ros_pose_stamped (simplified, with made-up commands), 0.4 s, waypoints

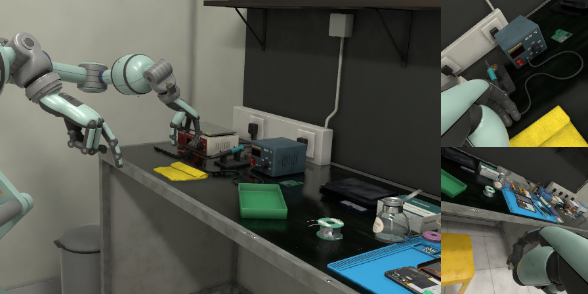R 488 -187 192, 1 0 -100, 100 9 1, 0, tips 33 78 94, 29 109 121, 5 40 64, -10 38 59. L 510 432 98, -9 -9 -99, -70 -70 13, 45, tips 15 -17 124, 24 -77 125, 6 -77 125, -10 -40 66. Camera 911 -1066 460, -18 95 -23, 98 20 4
right_pose: {position: {x: 0.4884, y: -0.1869, z: 0.1924}, orientation: {x: 0.673, y: 0.740, z: 0.003, w: 0.004}}
right_gripper: {position: 0.0000}
right_thumb: {thumb_x: 0.0329, thumb_y: 0.0780, thumb_z: 0.0945}
right_index: {index_x: 0.0287, index_y: 0.1095, index_z: 0.1214}
right_middle: {middle_x: 0.0054, middle_y: 0.0401, middle_z: 0.0639}
right_ring: {ring_x: -0.0100, ring_y: 0.0375, ring_z: 0.0586}
left_pose: {position: {x: 0.5098, y: 0.4323, z: 0.0976}, orientation: {x: 0.922, y: -0.380, z: -0.026, w: 0.062}}
left_gripper: {position: 0.0454}
left_thumb: {thumb_x: 0.0152, thumb_y: -0.0168, thumb_z: 0.1241}
left_index: {index_x: 0.0238, index_y: -0.0770, index_z: 0.1249}
left_middle: {middle_x: 0.0063, middle_y: -0.0772, middle_z: 0.1254}
left_ring: {ring_x: -0.0100, ring_y: -0.0400, ring_z: 0.0658}

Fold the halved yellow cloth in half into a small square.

right_pose: {position: {x: 0.4884, y: -0.1869, z: 0.1923}, orientation: {x: 0.673, y: 0.740, z: 0.003, w: 0.004}}
right_thumb: {thumb_x: 0.0329, thumb_y: 0.0779, thumb_z: 0.0944}
right_index: {index_x: 0.0289, index_y: 0.1092, index_z: 0.1217}
right_middle: {middle_x: 0.0053, middle_y: 0.0399, middle_z: 0.0644}
right_ring: {ring_x: -0.0100, ring_y: 0.0377, ring_z: 0.0588}
left_pose: {position: {x: 0.5100, y: 0.4315, z: 0.1022}, orientation: {x: 0.923, y: -0.380, z: -0.023, w: 0.052}}
left_gripper: {position: 0.0458}
left_index: {index_x: 0.0239, index_y: -0.0771, index_z: 0.1249}
left_middle: {middle_x: 0.0061, middle_y: -0.0764, middle_z: 0.1260}
left_ring: {ring_x: -0.0100, ring_y: -0.0400, ring_z: 0.0659}
